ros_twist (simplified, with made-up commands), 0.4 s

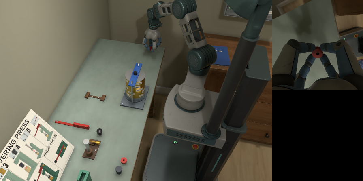R 365 -461 878, 1 -1 -100, -44 90 -1, 24, tips 0 -21 156, 21 0 157, 0 21 156, -21 0 156. Base. Camera 109 864 1878, 18 -66 -73, -96 -27 0

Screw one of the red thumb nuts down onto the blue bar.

twist: {linear: {x: 0.006, y: 0.191, z: 0.122}, angular: {x: 0.00, y: 0.01, z: 0.46}}
gripper: {position: 0.009}
thumb: {thumb_x: 0.000, thumb_y: 0.000, thumb_z: 0.000}
index: {index_x: 0.000, index_y: 0.000, index_z: 0.000}
middle: {middle_x: 0.000, middle_y: 0.000, middle_z: 0.000}
ring: {ring_x: 0.000, ring_y: 0.000, ring_z: 0.000}
cmd_vel: {linear: {x: 0.000, y: 0.000}, angular: {z: 0.000}}
